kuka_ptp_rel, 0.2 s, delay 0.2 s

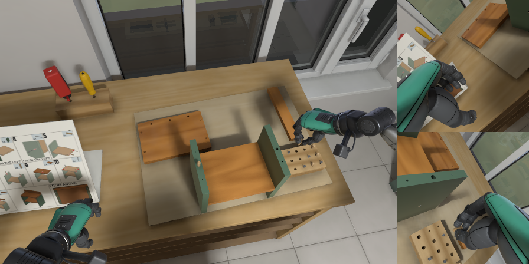R joints 105 58 -99 77 107 -56 -20, 610 -301 177, 0 0 -100, 82 57 0, 0, tips 15 38 124, 24 53 125, 6 53 125, -10 41 65, -22 39 58. L joints 58 79 -43 117 76 -68 22, 486 306 185, 0 0 -100, -97 24 0, 52, tips 15 -13 125, 20 -80 126, 4 -80 125, -13 -80 121, -27 -83 110. Torso joints 279. Base. Camera 304 85 880, 49 -11 -87, -21 -98 1

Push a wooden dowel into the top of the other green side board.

R: PTP_REL {A1 2.88, A2 -1.41, A3 1.34, A4 3.18, A5 -1.72, A6 -2.73, A7 5.99}
R: GRIP(0.0)
L: PTP_REL {A1 0.00, A2 0.10, A3 0.03, A4 0.11, A5 0.04, A6 0.02, A7 0.05}
